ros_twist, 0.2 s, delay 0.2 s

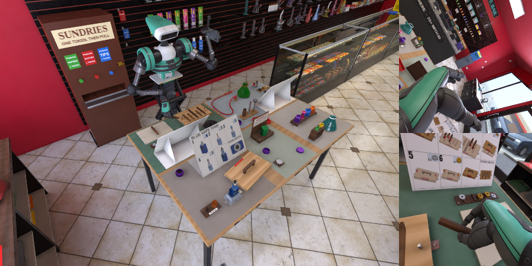R 422 -234 81, 22 24 -94, 75 -67 0, 7, tips 15 30 125, 16 60 126, 6 44 71, -10 40 63, -21 39 57. L 449 179 687, 56 -82 14, -83 -53 18, 96, tips 15 12 123, 21 -106 124, 4 -106 125, -13 -107 122, -28 -104 102. Base. Camera 1730 -935 1136, -61 46 -65, 62 79 -2

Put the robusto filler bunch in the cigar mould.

right_twist: {linear: {x: 0.019, y: 0.126, z: 0.000}, angular: {x: 0.01, y: 0.03, z: 1.54}}
right_gripper: {position: 0.000}
right_thumb: {thumb_x: 0.000, thumb_y: 0.000, thumb_z: 0.000}
right_index: {index_x: 0.000, index_y: 0.000, index_z: 0.000}
right_middle: {middle_x: 0.000, middle_y: 0.000, middle_z: 0.000}
right_ring: {ring_x: 0.000, ring_y: 0.000, ring_z: 0.000}
right_little: {little_x: 0.000, little_y: 0.000, little_z: 0.000}
left_twist: {linear: {x: 0.000, y: 0.000, z: 0.000}, angular: {x: 0.00, y: 0.00, z: 0.00}}
left_gripper: {position: 0.096}
left_thumb: {thumb_x: 0.000, thumb_y: 0.000, thumb_z: 0.000}
left_index: {index_x: 0.000, index_y: 0.000, index_z: 0.000}
left_middle: {middle_x: 0.000, middle_y: 0.000, middle_z: 0.000}
left_ring: {ring_x: 0.000, ring_y: 0.000, ring_z: 0.000}
left_little: {little_x: 0.000, little_y: 0.000, little_z: 0.000}
cmd_vel: {linear: {x: 0.000, y: 0.000}, angular: {z: 0.00}}
